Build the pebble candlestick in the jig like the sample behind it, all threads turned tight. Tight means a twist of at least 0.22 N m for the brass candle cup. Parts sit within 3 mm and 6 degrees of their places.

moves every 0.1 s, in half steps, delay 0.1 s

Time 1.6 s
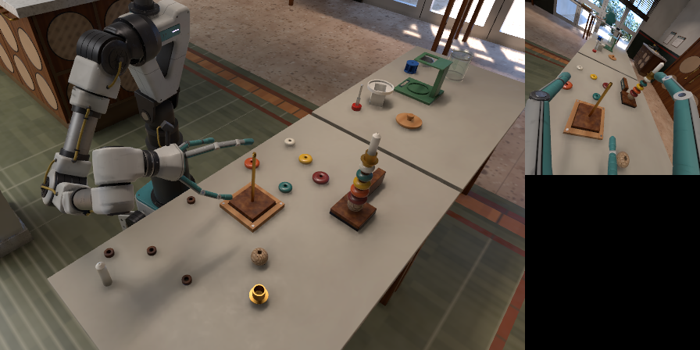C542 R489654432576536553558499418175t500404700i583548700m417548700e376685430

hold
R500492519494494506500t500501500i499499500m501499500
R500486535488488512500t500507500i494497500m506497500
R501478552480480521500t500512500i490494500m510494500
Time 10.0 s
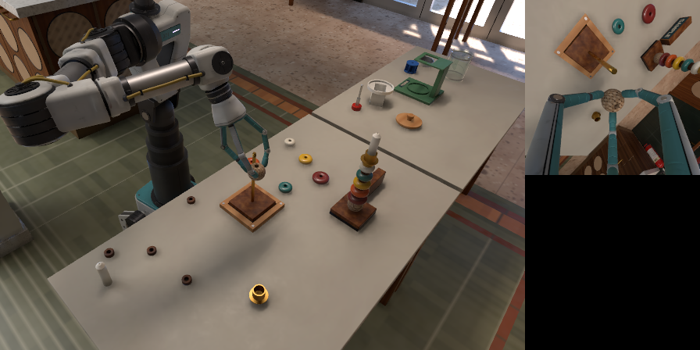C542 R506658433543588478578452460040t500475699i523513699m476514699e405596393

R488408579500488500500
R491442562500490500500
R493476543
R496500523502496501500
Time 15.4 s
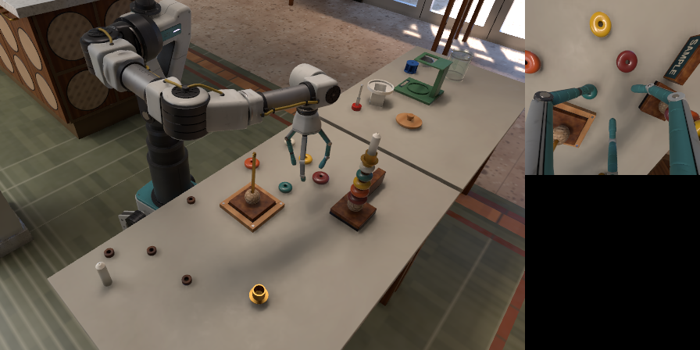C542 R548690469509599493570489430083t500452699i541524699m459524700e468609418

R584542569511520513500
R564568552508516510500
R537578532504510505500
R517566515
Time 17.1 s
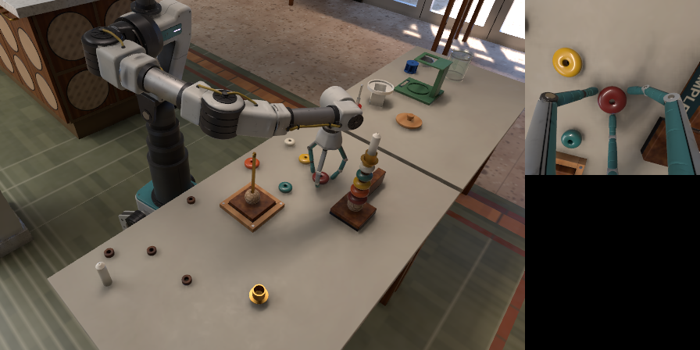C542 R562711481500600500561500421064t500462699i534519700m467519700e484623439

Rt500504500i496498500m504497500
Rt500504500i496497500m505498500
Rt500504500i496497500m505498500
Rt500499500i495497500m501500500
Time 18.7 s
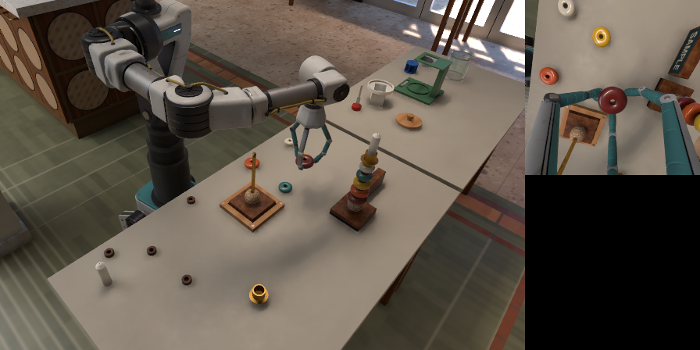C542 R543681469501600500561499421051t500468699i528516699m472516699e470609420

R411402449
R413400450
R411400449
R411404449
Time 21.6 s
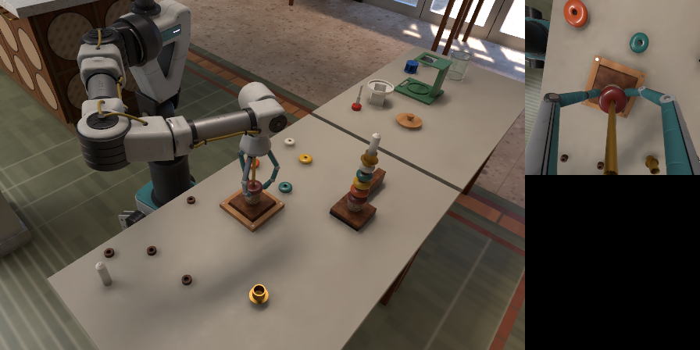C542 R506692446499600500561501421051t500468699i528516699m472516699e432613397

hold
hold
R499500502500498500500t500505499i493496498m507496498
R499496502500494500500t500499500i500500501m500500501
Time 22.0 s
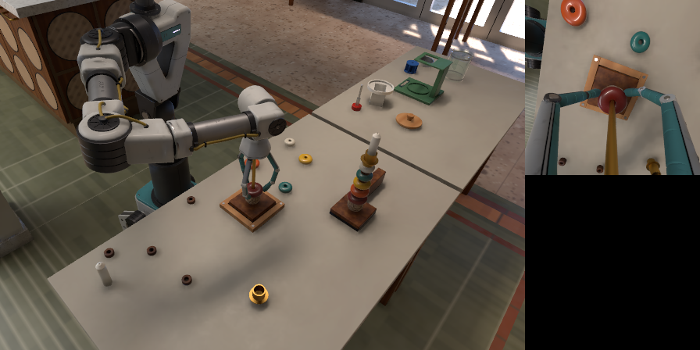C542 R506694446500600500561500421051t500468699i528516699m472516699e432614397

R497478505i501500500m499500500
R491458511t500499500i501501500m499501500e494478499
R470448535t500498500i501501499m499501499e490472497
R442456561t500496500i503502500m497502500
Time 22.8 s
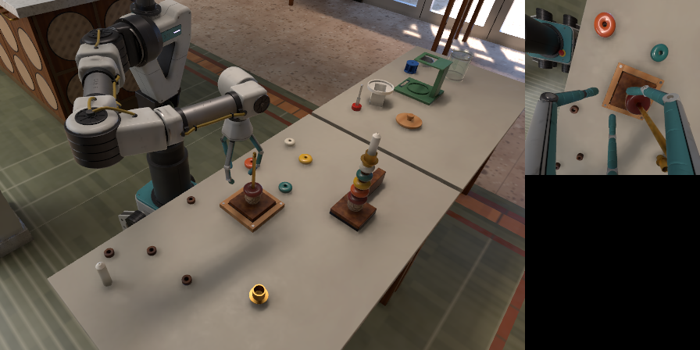C542 R491687457500600500563500423063t500462699i533519699m467519699e428610396

R378546478
R381550469501502503500e362516485
R385552466
R395554470499504502500
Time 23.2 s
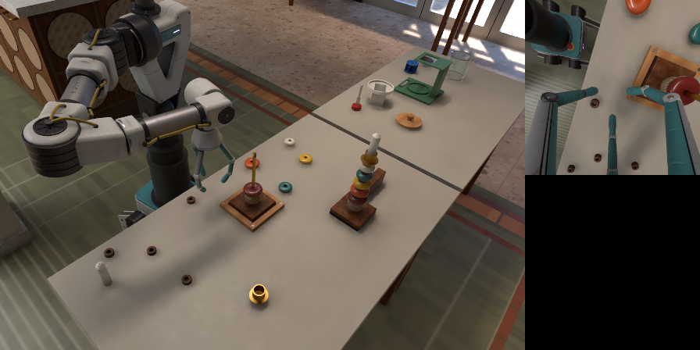C542 R470695453500600500562500422064t500461700i533519699m467519699e409614392

R422556479
R455552489
R483536497
hold
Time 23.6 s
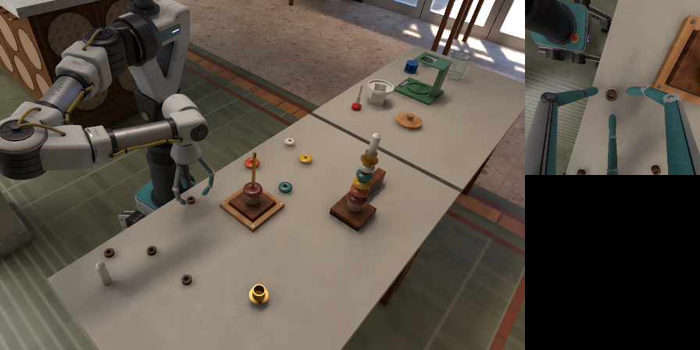C542 R458705449500600500561500421064t500461700i533519699m467519699e392617393

R499504502500500500500
hold
hold
hold
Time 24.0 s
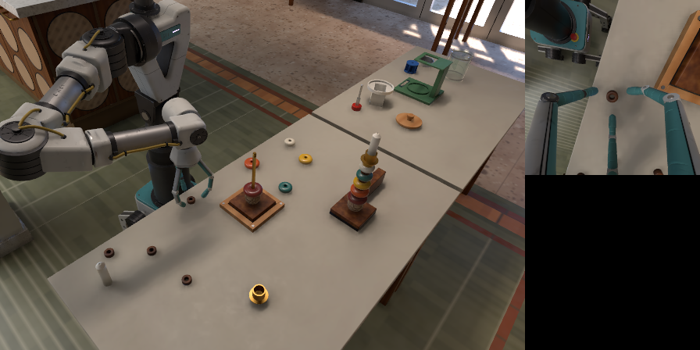C542 R457706449500600500561500421064t500461700i533519699m467519699e391618393

R501504503t500505500i496498500m504498500
R501514503
R500520504t500506500i496498500m504498500
R500522504t500506500i496497500m504498500
R501516503t500506500i496497500m504498500
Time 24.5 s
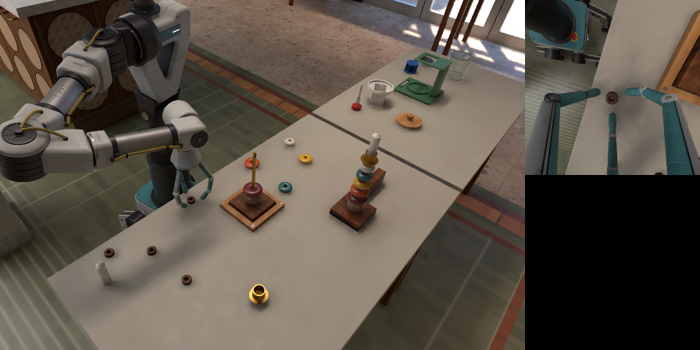C542 R457709449500600500561500421055t500467700i529517699m470517699e392618393

R501510503t500506500i496497500m504498500
Rt500506500i496498500m504498500
Rt500506500i496498500m504497500
Rt500506500i496498500m504497500
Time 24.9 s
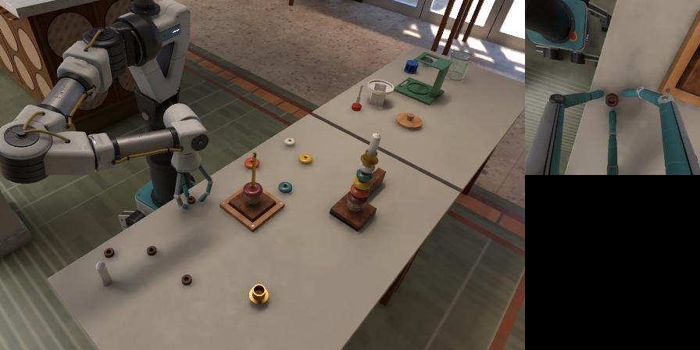C542 R457711449500600500561500421041t500475700i524514699m475515699e392619393

Rt500506500i496498500m504498500
Rt500506500i496498500m504498500
Rt500506500i496498500m504498500
Rt500506500i496498500m504498500
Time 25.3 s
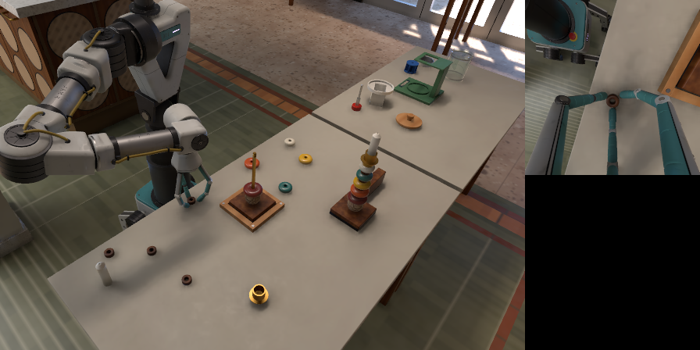C542 R457711449500600500561500421029t500483700i519511699m480512699e392619393

Rt500506500i496498500m504498500
Rt500506500i496498500m504498500
Rt500502500i500499500m500499500
Rt500505498i494496498m506496498
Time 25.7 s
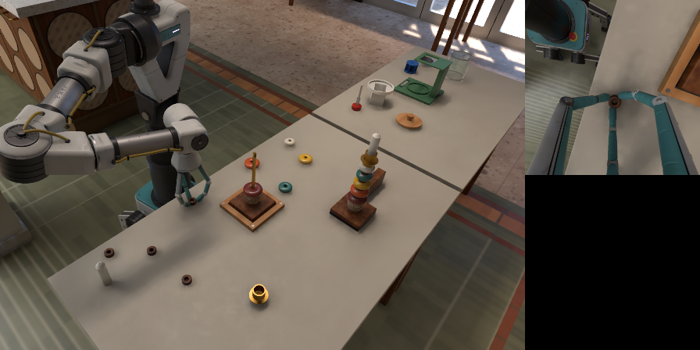C542 R457711449500600500561500421021t500488700i516510700m483511700e392619393

R501496503t500509496i489493496m511493496
R501476503t500511495i485492494m515491494
R506452501i486493495m515491494
R525420501
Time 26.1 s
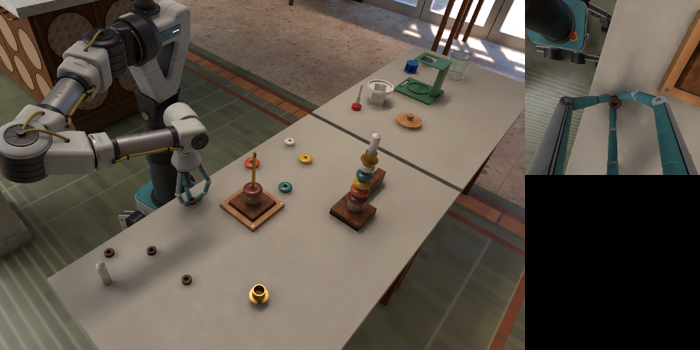C542 R458709449500600500561500421019t500490699i515508699m483510699e392619393

R547398500t500509497m514492495e528462496
R567386501i487494495e550456495
R575382499
R580382499
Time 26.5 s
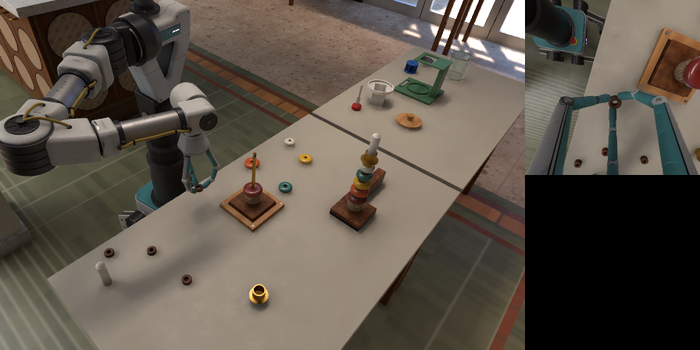C542 R466693449500600500561500421018t500490699i515509699m483510699e397613392

R580382499
R580384499
R580384499i486495496e567452510
R581384497e566446514
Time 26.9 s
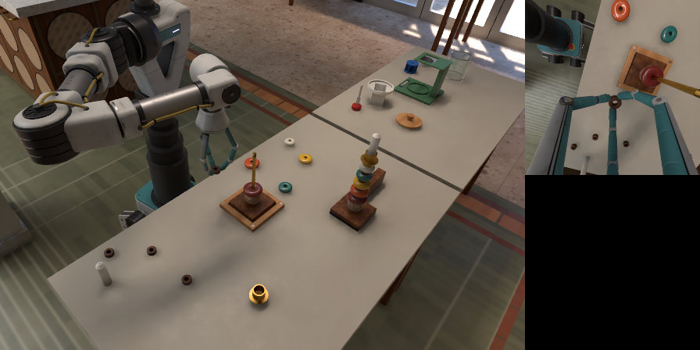C542 R479673448500600500561500421018t500490699i515509699m483510699e409606393

R583386498
R594404498
R603428499
R593468497
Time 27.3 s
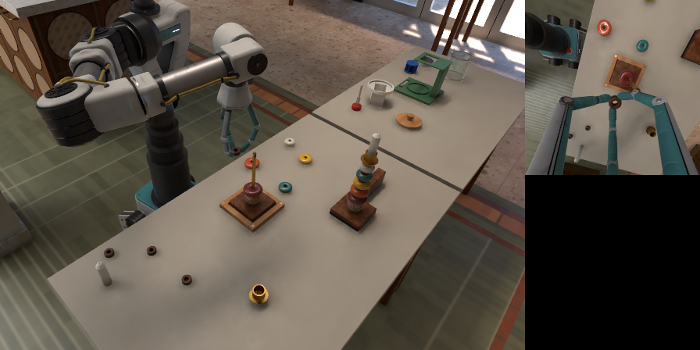C542 R494655447500600500561500421019t500490699i515509699m483510699e422597395

R568496499
R535510500
hold
hold
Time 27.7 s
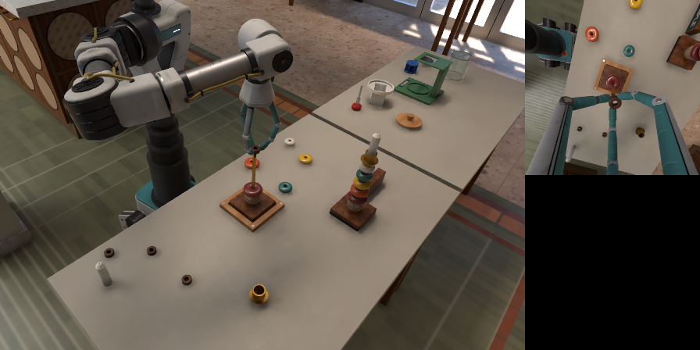C542 R505654446499600500561501421019t500490699i515509699m483510699e432596399

hold
hold
Rt500508498m515492495
R499498506
R496500511
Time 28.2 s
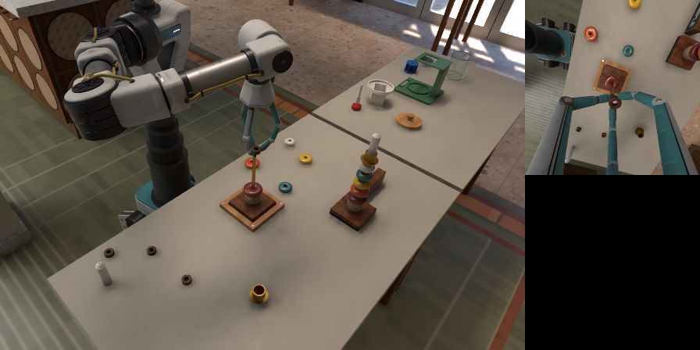C542 R506654446500600500561500421019t500490699i515509699m483510699e433596399

R494502515
R493506512
R496508507
R498512503
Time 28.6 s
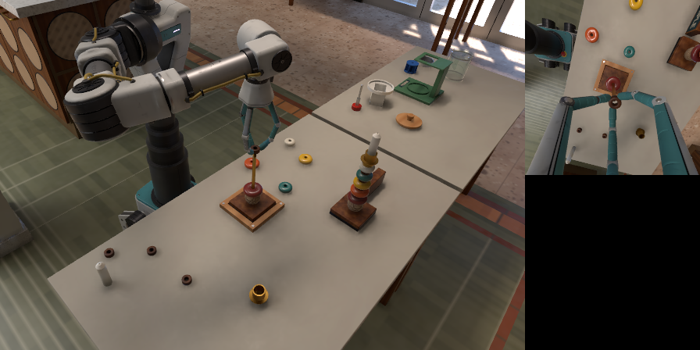C542 R505655448500600500561500421019t500490699i515509699m483510699e433596399

R501520503
R501532503i486495495m516493494
R501550503e496522495
R499570502e492530493
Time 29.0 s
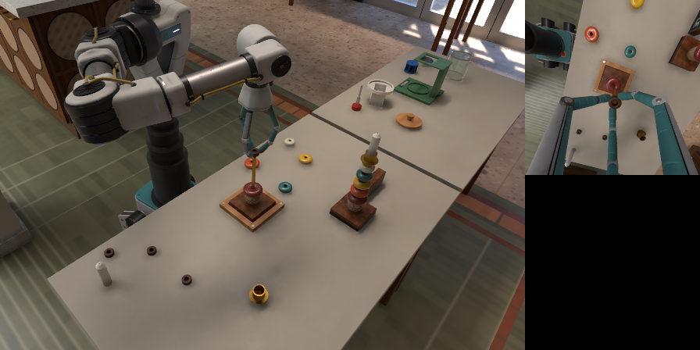C542 R505658448500600500561500421019t500490699i515509699m483510699e433598398

R498590503e492538493
R499604502e492546493
R498606503
R499600502
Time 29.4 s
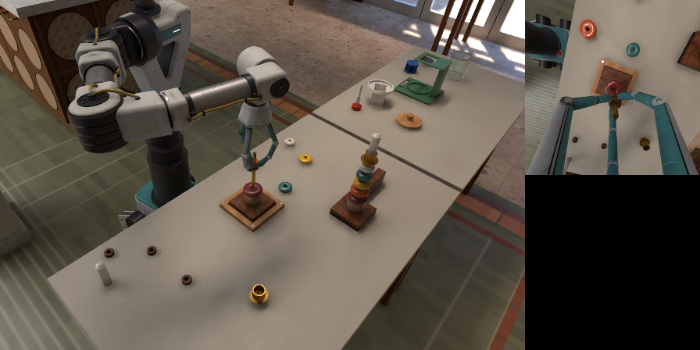C542 R505672448500600500561500421019t500490699i514509699m483511699e432603397

R500582504
R501560503t499507498
R500536504
hold
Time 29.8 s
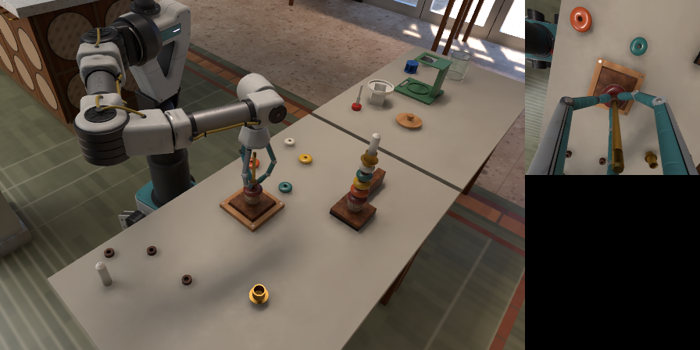C542 R505688448500600500561500421019t500490699i514510699m483511699e433610397

hold
hold
R499500502500496500500t499505498i490497497m512494496
R499496502500494500500t500502499i497499499m504498499
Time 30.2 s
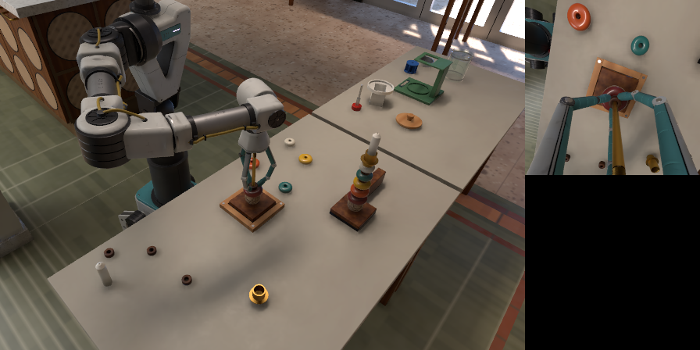C542 R505690448500600500561500421019t500490699i514510699m483511699e432611397

R497480505t500499500i501500500m499500500
R492462514t500499500i501500500m499501500
R473456542t500498500i501501500m499501500
R452466572t500497500i502501500m499501500
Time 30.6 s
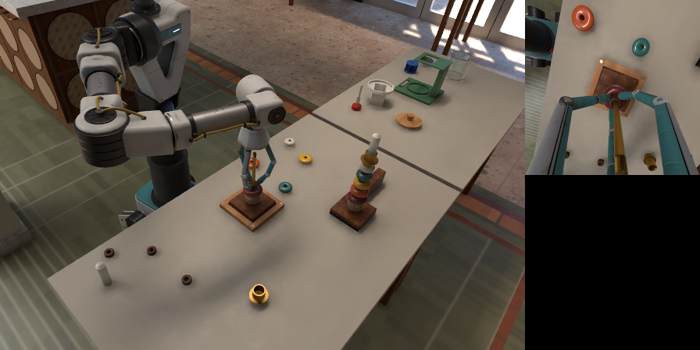C542 R504686449500600500563500422023t500489699i516510699m480512699e432610397

R448488599t500492500i505503500m496502500e523490509
R460508614t500485500i510505500m490505500
R482528620500502500500t500481500i514507500m486507500
R505540620t500481500i516508500m484509500
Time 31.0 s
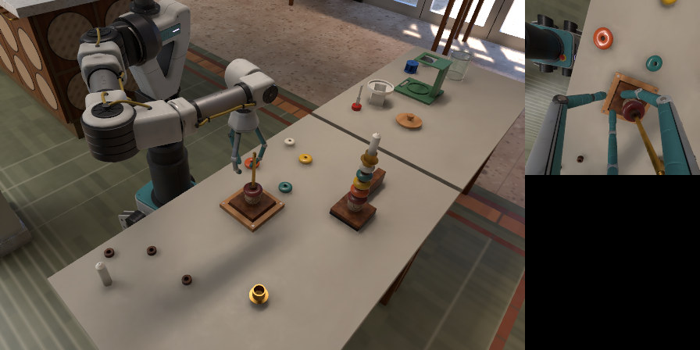C542 R497685465500600500563500422041t500476699i523514699m474515699e436608398

R521550617t500482500i516509500m484509500
R529554615502502501500t500487500
R530558609i505503500m496503500
R529560599500504500500i500500501m501500500e584536562
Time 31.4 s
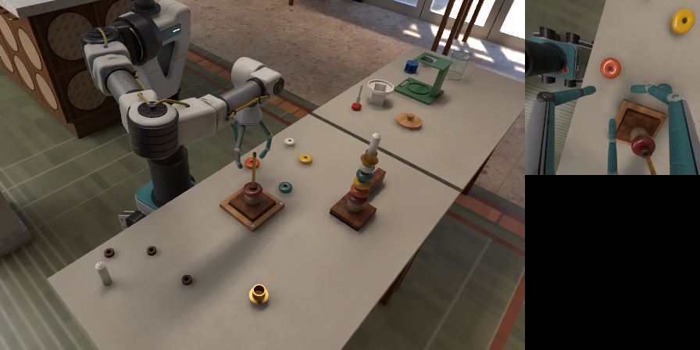C542 R500693484500600500562500422082t500455699i541524699m457525699e453612407

R520558572i499499500m503498500e557532546
R512552542m503498500
R502534515
R500518504
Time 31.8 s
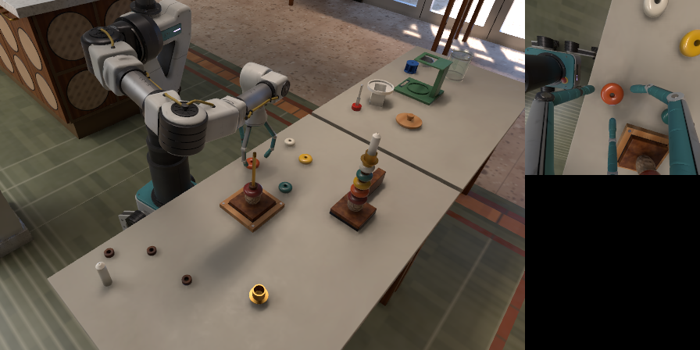C542 R503703496500600499561500421080t500454699i540523699m459524699e466618416

R499504502
hold
hold
R499508502t500503500i498499500m502499500
R499520502t500505500i496498500m504497500
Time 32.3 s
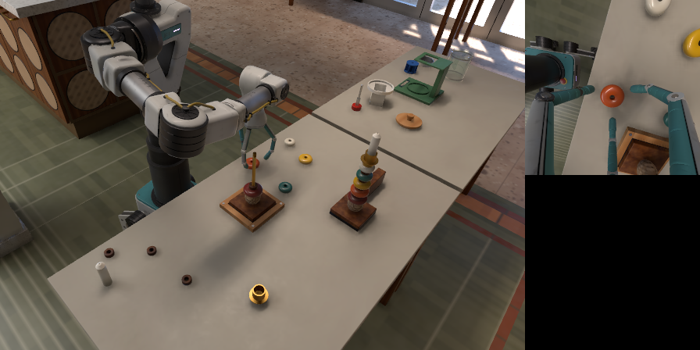C542 R503705496500600500561500421079t500454699i540523699m460523699e466619417

R499528502m504497500
R499530502t500505500i496498500m504497500
R501522503t500505500i496498500m504498500
R501514503t500505500i496498500m505498500
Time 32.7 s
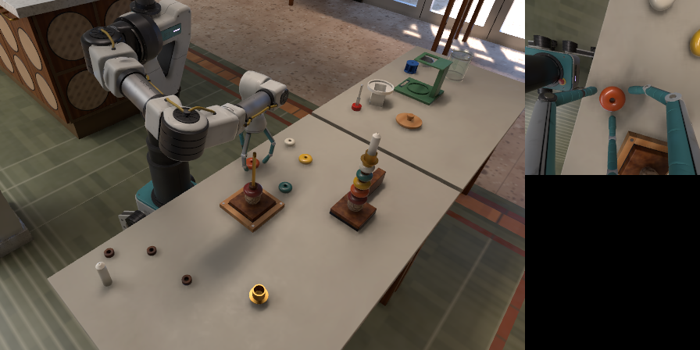C542 R503709495500600500561500421068t500460699i536521699m464520700e466622417

Rt500505500i496498500m505498500
Rt500505500i496498500m504498500
Rt500505500i496498500m504497500
Rt500505500i496497500m504497500
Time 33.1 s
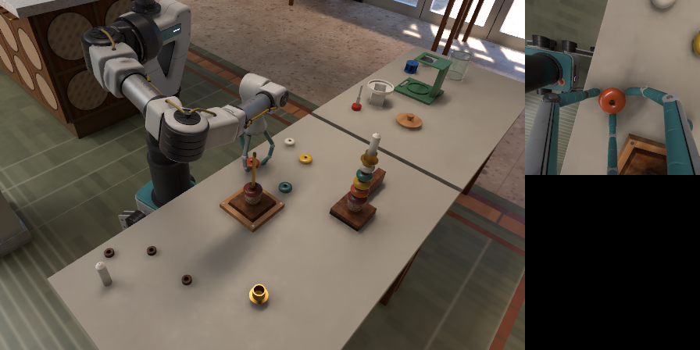C542 R503711496500600500561500421057t500467699i531518699m470518700e466623417

Rt500505500i496497500m504497500
R499498502t500500501i496497500m505497500
Rt500499500i496498500m501500500
R499494502t500504499i496498499m505497499
R499476502t500510498i491496498m509495498
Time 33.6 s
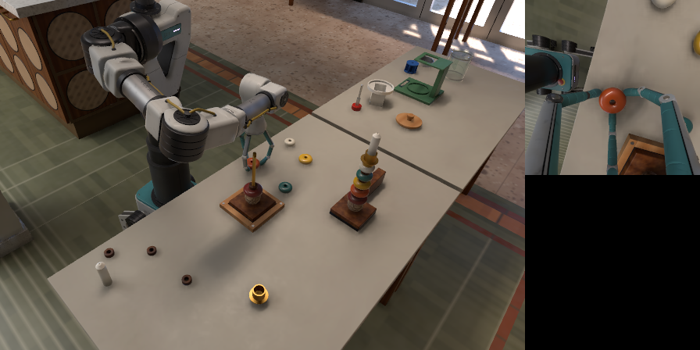C542 R503711495500600500561500421050t500468700i527515700m472516700e466623417

R500452496t500514496i486493496m515491495
R501420475t500512497i487492496
R502396454t500510497i487491496
R501384436
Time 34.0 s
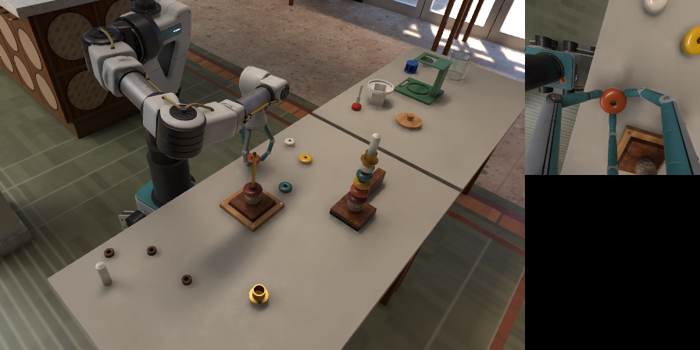C542 R504702493500600500561500421047t500472699i526516699m473516699e465619416

R503382425t500510498m514491496
R503382420
R502382419
R502382419e434442465
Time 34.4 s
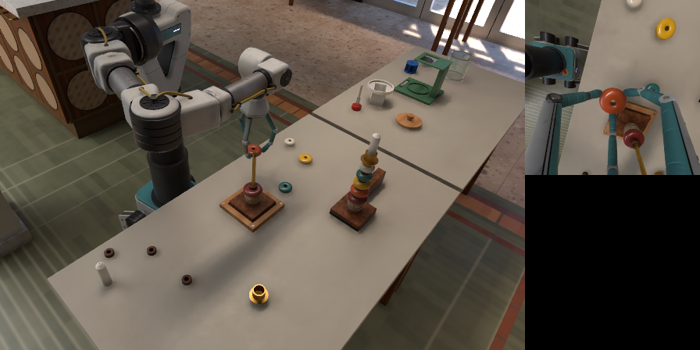C542 R504683480500600500561500421047t500471699i527515699m474515699e455609408

R503384420e435444468
R503384420
R503388418
R504404404
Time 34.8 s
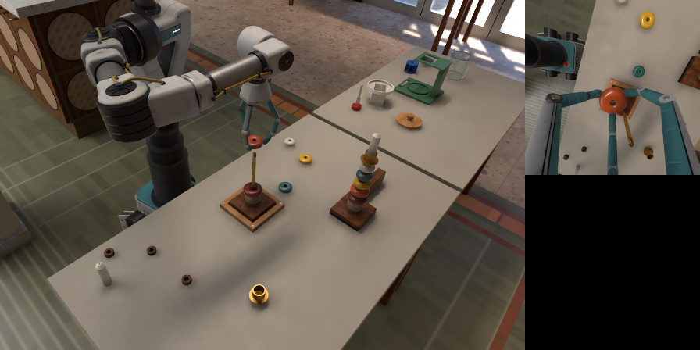C542 R505663466500600500561500421047t500471699i527515699m474515699e444599403

R503428397
R503464409
R502496434
R502508466
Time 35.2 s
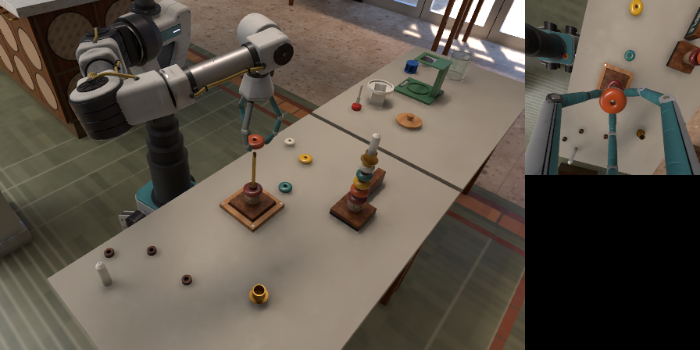C542 R505652449500600500561500421047t500471699i527515699m474515699e435596399

R501508487
hold
hold
hold
hold
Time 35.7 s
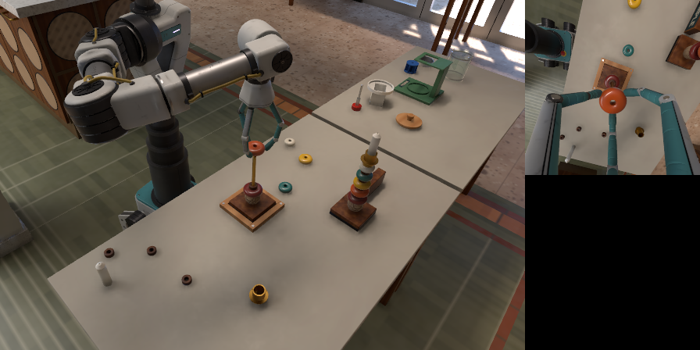C542 R505654446500600500561500421047t500471699i527515699m474515699e433597398

Ri486492496m513490496
R500496504
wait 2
R499502506
R499506506
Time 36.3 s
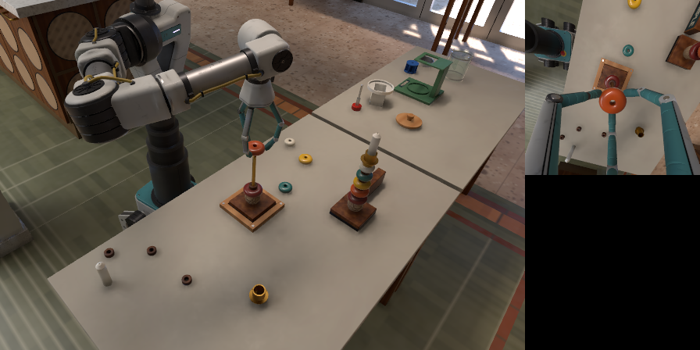C542 R505654446500600500561500421047t500471699i526515699m473515699e433597398

R499512506
R500514504
R498524503
R498534503e491514495
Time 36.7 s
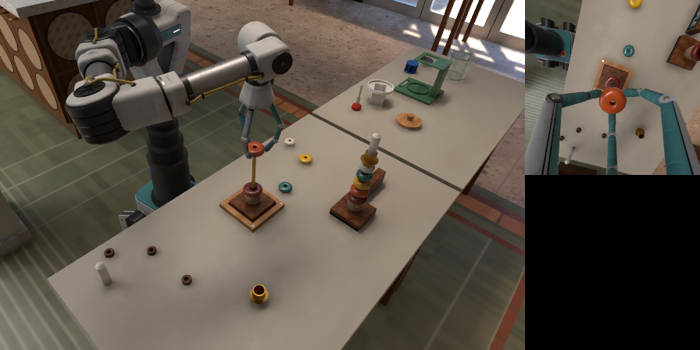C542 R505656447500600500561500421047t500471699i526515699m473515699e433598398

R498556503i488491497m514492497e490520494
R501572503
R498590503
R498598503
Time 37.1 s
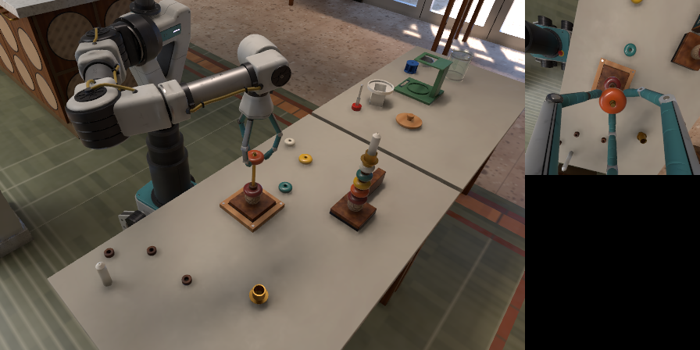C542 R505664447500600500561500421047t500471699i526515699m473515699e432600398

R498594503
R501582503
R500562504
R500542504
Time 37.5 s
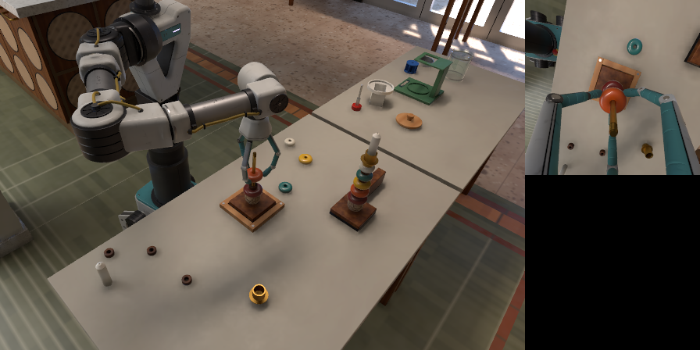C542 R505680447500600500561500421047t500471699i526515699m473515699e432608397

R498522503
hold
hold
hold
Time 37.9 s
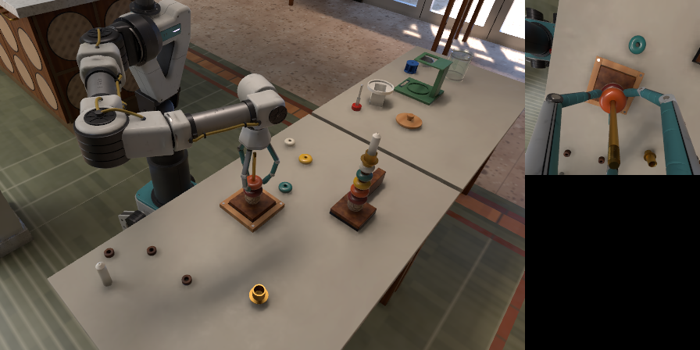C542 R505686447500600500561500421047t500471699i526515699m473515700e432611397

R501498503500496500500t500508498i490493497m510493497
R501494503500494500500t500503499i497498499m504498499
R501474503t500499500i501500500m499500500
R495456497t500499500i501501500m499501500
R477460468t500498500i501501500m498501500
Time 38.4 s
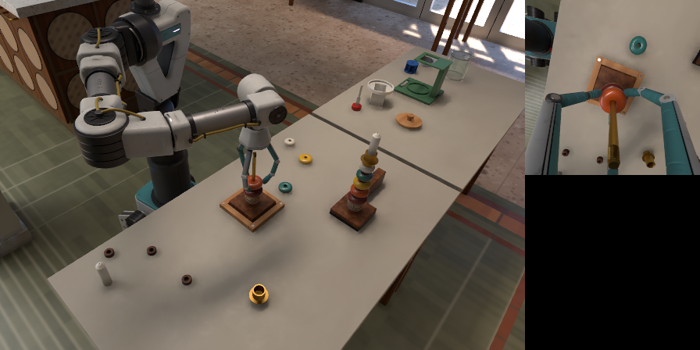C542 R505686447500600500563500422049t500470699i527516699m472516700e432611397

R458482433500504500500t500498500i502501500m498501500
R441510404t500495500i503502500m496502500e396504475
R435526391500506500500
R432532387500506500500t500496500i502501500m498501500
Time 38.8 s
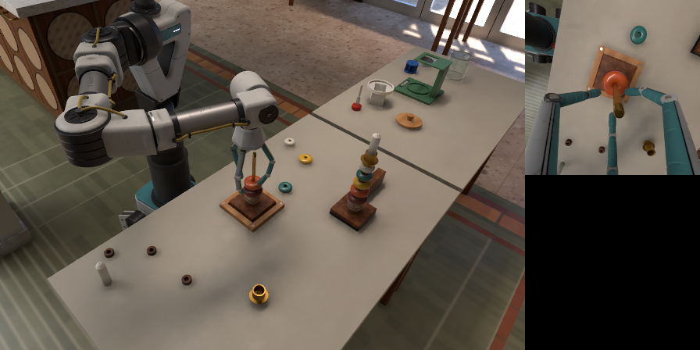C542 R500682438500600500562500422055t500467699i530517699m470517700e422609394

R432534387500506500500
R432536387499506502500
R433536390499506502500
R433536390
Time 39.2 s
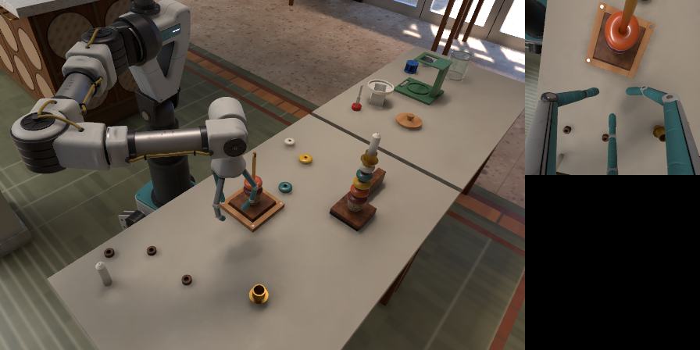C542 R489688418500600501559500420060t500463699i532518699m468518700e403612392

R433534390498506499500
R431534389498506499500t500500501
R433534390498506499500
R433536390e440502511
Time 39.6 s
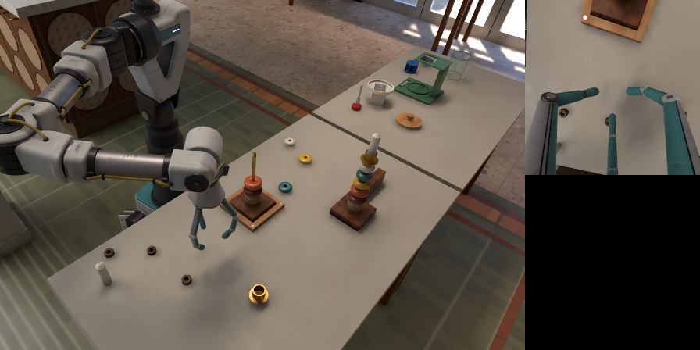C542 R477694399500600501557500418061t500463699i532518699m468518700e388614393

R440538399499504502500
R455544427
R476548462
R491536488498502499500
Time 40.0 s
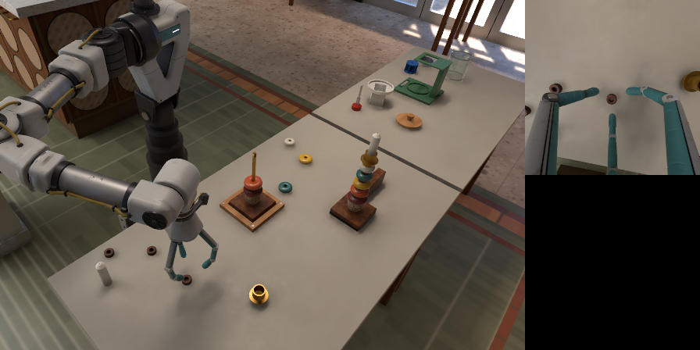C542 R467701381500600501555501416060t500463700i532518699m468518700e380615395

hold
hold
R500498504
hold
